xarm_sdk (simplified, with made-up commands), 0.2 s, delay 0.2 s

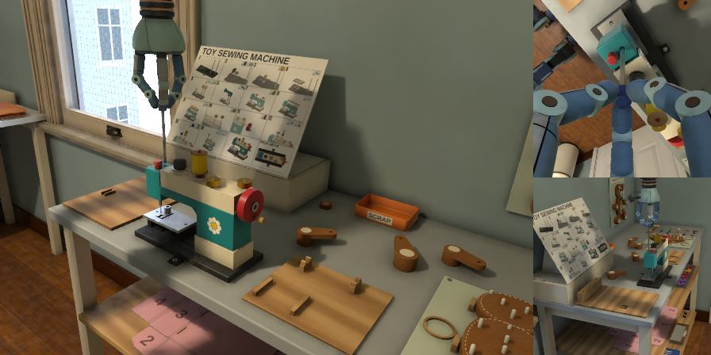R 434 -91 272, 0 0 -100, 43 -90 0, 10, tips 0 -12 146, 11 6 146, -12 7 146. Base. Camera -86 -706 435, 76 53 -37, 59 -81 5
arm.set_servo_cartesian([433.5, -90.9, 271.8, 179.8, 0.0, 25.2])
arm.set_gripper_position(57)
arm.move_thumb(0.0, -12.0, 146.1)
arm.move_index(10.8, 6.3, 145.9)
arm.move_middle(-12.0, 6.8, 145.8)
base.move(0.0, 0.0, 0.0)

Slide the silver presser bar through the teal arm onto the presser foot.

arm.set_servo_cartesian([434.3, -91.0, 261.7, 179.8, 0.0, 25.2])
arm.set_gripper_position(0)
arm.move_thumb(0.0, -2.9, 141.4)
arm.move_index(-0.2, -0.2, 139.3)
arm.move_middle(-0.5, 0.6, 139.4)
base.move(0.0, 0.1, 0.0)
